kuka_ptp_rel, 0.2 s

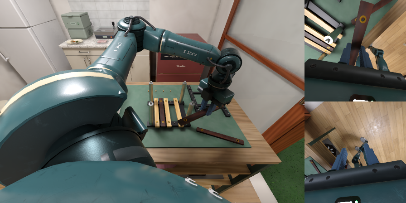R joints 141 74 -127 107 -74 99 -103, 388 -391 322, 0 1 -100, -73 -68 0, 46. L joints 106 52 -109 108 -83 81 47, 443 235 206, 1 1 -100, -12 -99 -1, 23. Torso joints 475. Base. Head 57 43. Camera 74 70 568, 40 62 -68, 84 -54 0

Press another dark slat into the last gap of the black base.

L: PTP_REL {A1 3.34, A2 5.95, A3 0.92, A4 2.39, A5 1.57, A6 3.56, A7 8.07}
L: GRIP(0.0)
